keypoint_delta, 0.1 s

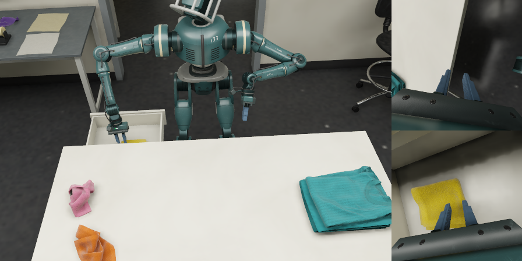R -479 1584 1478, 13 94 -32, -99 13 -3, 27. L 202 1409 1472, -13 83 -54, -3 55 84, 29. Base. Camera 2281, -3 71 70, 100 4 0

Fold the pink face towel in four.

R504474501494504500485500500 L500500500500500500500500500 B500500500
